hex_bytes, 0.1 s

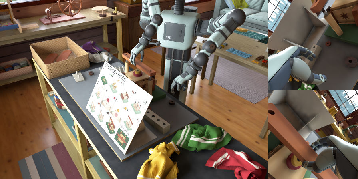R 17 597 1204, 0 100 -1, -85 -1 -52, 34, tips 12 14 104, 20 61 105, 5 61 105, -9 36 47. L 238 660 993, -1 100 0, 94 1 34, 54, tips 13 -6 105, 20 -73 105, 5 -73 105, -8 -34 56. Base. Camera 1633, 0 55 84, 100 0 0

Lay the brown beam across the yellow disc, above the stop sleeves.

7FE7FF825800800800C1B80080080080080080080080080080080080080080080080080080052D800800800800800800800800800800800800800800800
